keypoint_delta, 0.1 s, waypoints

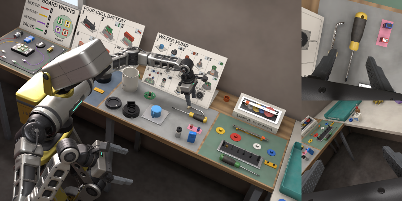R 24 980 761, 86 49 18, 17 6 -98, 110. L 350 1272 1447, 29 95 -9, -46 5 -89, 56. Base. Camera 1381, 7 67 74, 99 -11 0

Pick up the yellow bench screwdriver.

R548499545450526526511504545 L500499499499500500499501500 B500500500
